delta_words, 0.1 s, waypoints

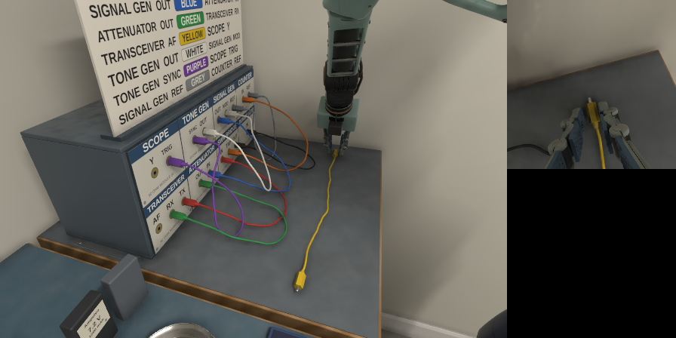R 230 408 794, 17 86 47, 94 0 -34, 23. Camera 440, -1 51 86, 100 3 0

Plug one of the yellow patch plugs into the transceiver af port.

R left 1 down 11 near 1 tipaway 1 close 23
